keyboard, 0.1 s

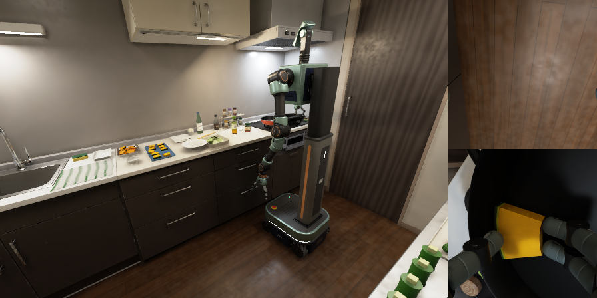R 842 429 2022, 31 95 -5, -94 31 16, 34, tips 0 -25 145, 12 26 146, -12 26 146. L 233 855 1214, -13 99 2, 55 9 -83, 126, tips 0 75 145, 12 -74 147, -12 -74 147. Base. Camera 1359, -2 36 93, 100 6 0

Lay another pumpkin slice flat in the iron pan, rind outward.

-
